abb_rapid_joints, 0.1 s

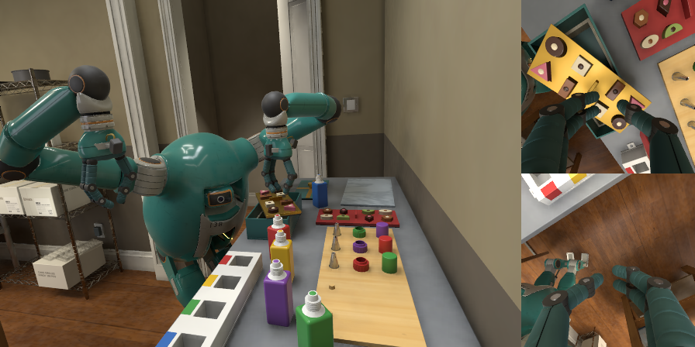R joints 105 117 -41 113 -56 116 -61, 332 -410 196, 0 0 -100, 11 -99 0, 12, tips 0 -15 145, 12 14 146, -12 14 147. L joints 137 49 -75 105 -63 95 88, 407 17 121, -2 1 -100, 100 0 -2, 24, tips 0 21 146, 12 -20 146, -12 -20 147. Torso joints 375. Base. Camera 1017 -602 378, -72 65 -23, 68 73 -9
T_ROB_R: MoveAbsJ [104.6,116.9,-40.7,112.5,-56.4,115.5,-61.4], vmax, fine, tool0;
T_ROB_R: g_MoveTo 12.0;
T_ROB_R: Set_thumb [0.0,-15.1,144.9];
T_ROB_R: Set_index [11.5,13.8,146.2];
T_ROB_R: Set_middle [-11.5,14.2,146.7];
T_ROB_L: MoveAbsJ [137.0,49.4,-74.5,104.9,-63.1,95.0,87.9], vmax, fine, tool0;
T_ROB_L: g_MoveTo 24.2;
T_ROB_L: Set_thumb [0.0,21.2,146.0];
T_ROB_L: Set_index [11.5,-20.3,146.4];
T_ROB_L: Set_middle [-11.5,-20.0,147.0];
Set_torso [375.3];
Set_base [0.0,0.0,0.0];

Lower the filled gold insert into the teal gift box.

T_ROB_R: g_MoveTo 11.6;
T_ROB_R: Set_index [11.5,13.9,146.1];
T_ROB_R: Set_middle [-11.5,14.4,146.8];
T_ROB_L: MoveAbsJ [134.8,49.7,-70.6,108.1,-62.8,97.3,71.0], vmax, fine, tool0;
T_ROB_L: g_MoveTo 24.7;
T_ROB_L: Set_thumb [0.0,20.6,146.0];
T_ROB_L: Set_index [11.5,-20.1,146.4];
T_ROB_L: Set_middle [-11.5,-20.9,146.9];
Set_base [0.1,-0.1,0.0];
